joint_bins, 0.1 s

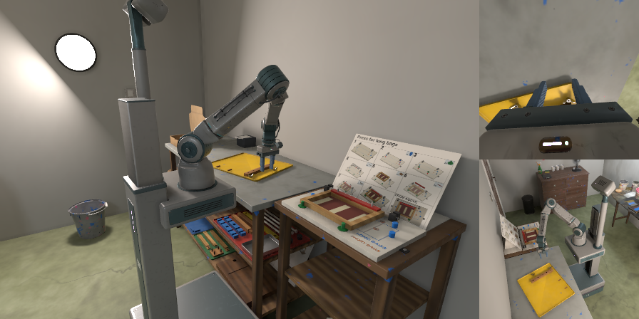R joints 49 48 67 124 -58 50 145, 465 35 83, 0 6 -100, -100 -1 0, 50. Torso joints 514. Base. Camera -377 -947 522, 54 79 -29, 82 -57 -1

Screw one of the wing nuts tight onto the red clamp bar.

111 126 126 129 125 129 144 116 128 128 128 128
